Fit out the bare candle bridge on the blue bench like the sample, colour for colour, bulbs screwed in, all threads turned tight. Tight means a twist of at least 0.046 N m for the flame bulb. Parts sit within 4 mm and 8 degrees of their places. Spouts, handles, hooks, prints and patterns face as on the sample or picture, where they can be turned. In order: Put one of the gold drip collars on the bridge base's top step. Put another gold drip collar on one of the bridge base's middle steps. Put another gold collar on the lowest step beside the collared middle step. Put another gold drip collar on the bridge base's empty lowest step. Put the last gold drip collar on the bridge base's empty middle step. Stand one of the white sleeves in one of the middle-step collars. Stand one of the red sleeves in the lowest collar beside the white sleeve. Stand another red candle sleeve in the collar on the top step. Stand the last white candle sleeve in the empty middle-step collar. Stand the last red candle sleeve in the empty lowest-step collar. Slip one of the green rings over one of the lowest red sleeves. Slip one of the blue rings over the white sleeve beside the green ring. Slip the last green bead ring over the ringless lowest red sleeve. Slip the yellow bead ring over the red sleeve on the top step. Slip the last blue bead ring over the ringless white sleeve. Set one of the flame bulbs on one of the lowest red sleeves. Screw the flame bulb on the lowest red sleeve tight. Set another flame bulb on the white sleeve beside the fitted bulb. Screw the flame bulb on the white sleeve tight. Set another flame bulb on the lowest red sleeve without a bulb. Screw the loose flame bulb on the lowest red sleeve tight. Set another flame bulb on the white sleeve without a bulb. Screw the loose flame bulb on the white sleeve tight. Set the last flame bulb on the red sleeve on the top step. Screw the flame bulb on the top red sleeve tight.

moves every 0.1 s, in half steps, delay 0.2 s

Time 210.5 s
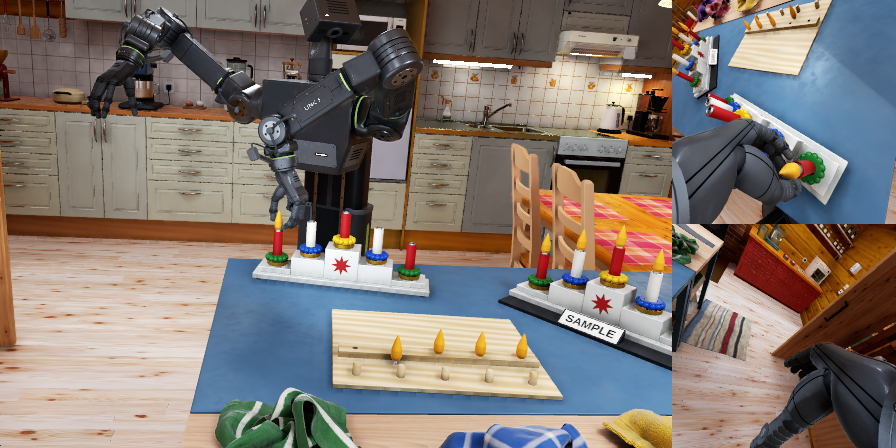C515 R378535586500600500457500410081t513490603i518589604m503590605r489590602l476588586e379486683 L473587566467593517418463543018t512477604i520445605m505447605r492466555l482467550e529496562

L501500498499544502500t501490497i499503499m500505498r500500499l500500499
L499500497499568502500t501484495i499504498m500505497r500500497l501500498
L497500496500598500500t501485496i499505498
L497500494500624500500i499505498m500506498l501500498e527506496
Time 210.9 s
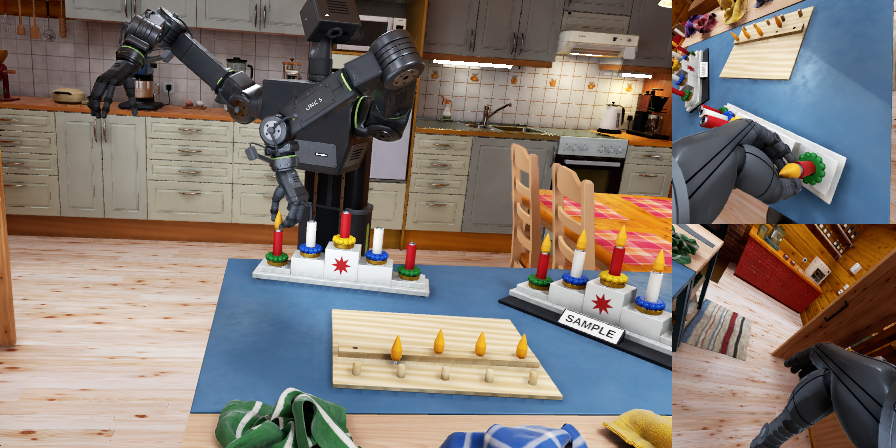C515 R378535586500600500457500410081t513490603i518589604m503590605r489590602l476588586e379486683 L473587566470593522424463554015t513476605i520449605m505450605r492466555l482467550e530496561

L494500494500642500500t501486496r500500498l500500498e542520489
L493500496499650502500t501485495i499506498m500507497r500500498e549532486
L492500498499652502500t501483495i499507498m500508497r500500498l500500498
L491500500499650502500t502481494m499509496r500500498
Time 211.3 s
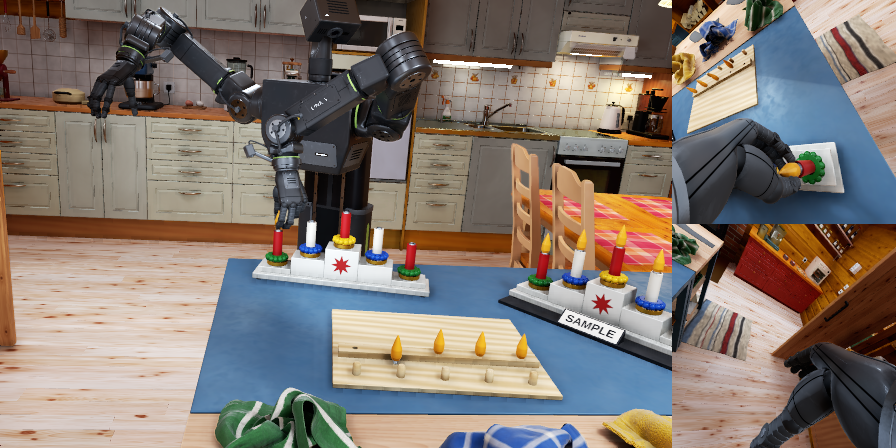C515 R378535586500600500457500410081t513490603i518589604m503590605r489590602l476588586e379486683 L473587565487593535467462587013t513475604i520449605m505450605r492466552l483467547e534497561

L493498501499634502500r500500498l500499498
L495498502500610500500r500500498
L497498501499572502500m500508496r500499498l500499498
Le504502500
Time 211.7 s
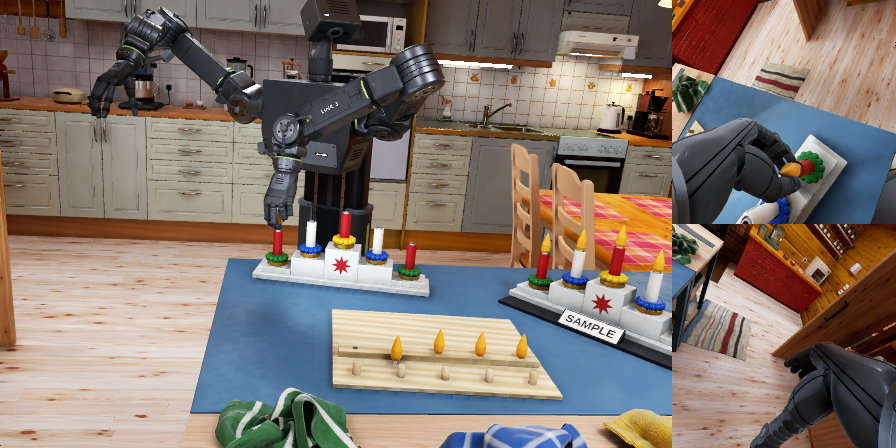C515 R378535586500600500457500410081t513490603i518589604m503590605r489590602l476588586e379486683 L472587565516593534539462584012t512475604i520450605m504451605r492466550l482467545e541502558

hold
hold
hold
Lt500482493i498508497r499499499l500499499
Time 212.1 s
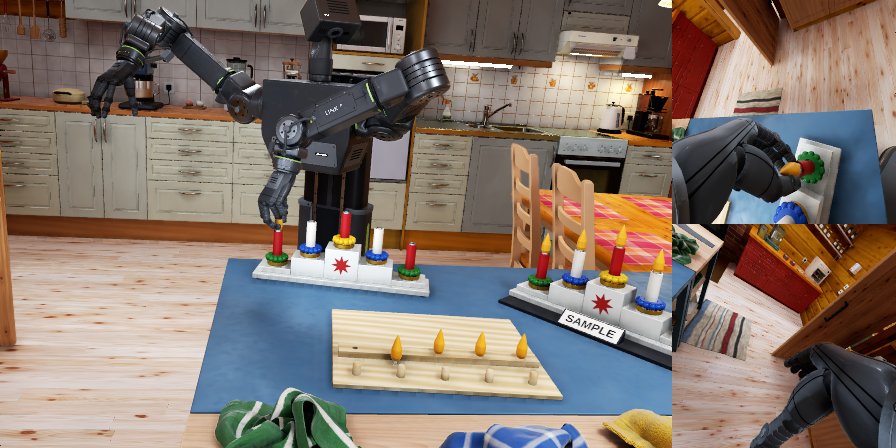C515 R378535586500600500457500410081t513490603i518589604m503590605r489590602l476588586e379486683 L472587565525593527563463568012t513475605i521449605m504451605r492466548l482466543e543504558

L500500500501504498500
L500500500501522498500
L499500502500546500500
L498498504500574500500
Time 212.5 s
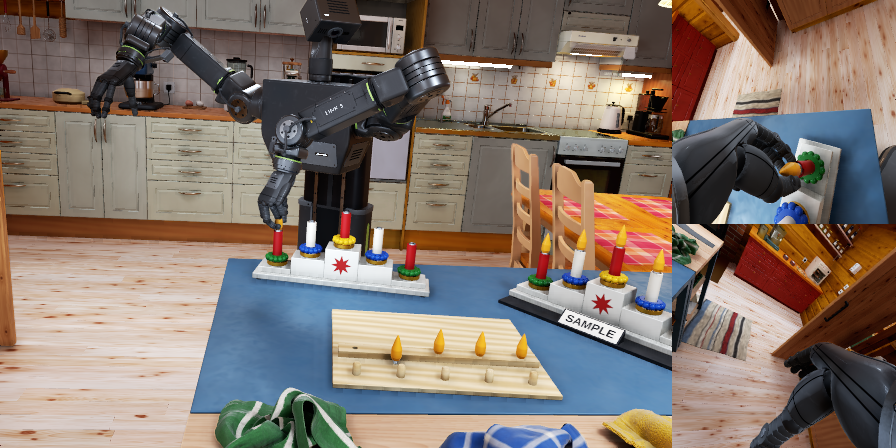C515 R378535586500600500457500410081t513490603i518589604m503590605r489590602l476588586e379486683 L472587565526593527565463567012t512475604i520450605m504451605r491465547l482465542e543504558

L497498505500598500500
L496498507500612500500e504520493
L498498508500618500500e499524493
L498498508500620500500e496526491
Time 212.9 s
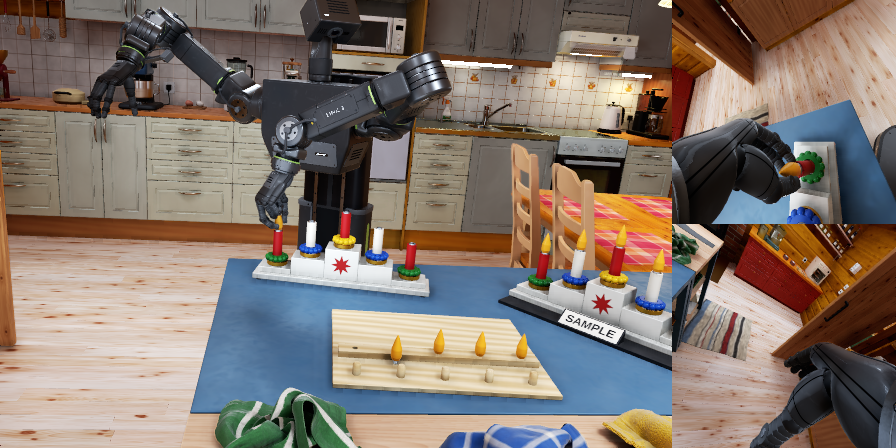C515 R378535586500600500457500410081t513490603i518589604m503590605r489590602l476588586e379486683 L472588565534593515585463537012t512475604i520450605m504451605r491465547l482465542e545506557

L500500509500618500500e494530490
L500500509500610500500e490530490
L501500507502596501500e489526492
L502498505503566499500
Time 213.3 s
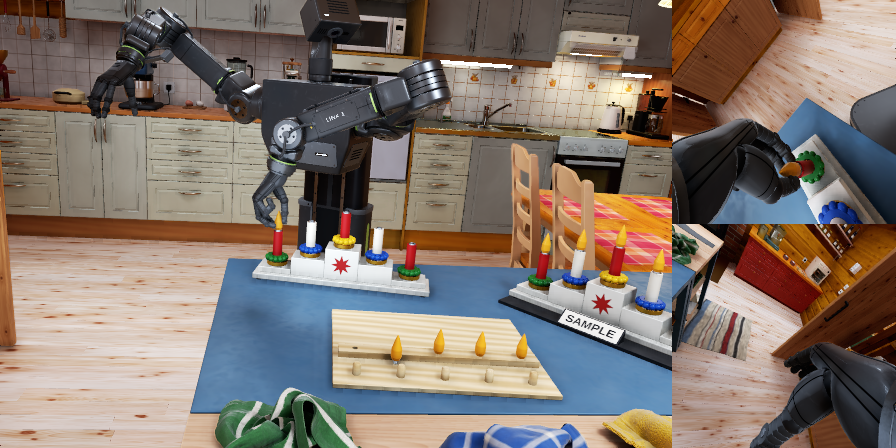C515 R378535586500600500457500410081t513490603i518589604m503590605r489590602l476588586e379486683 L472588566537593494592462486012t513474604i520449605m504451605r491465547l482465542e545509556

hold
L501498503501516498500
hold
hold
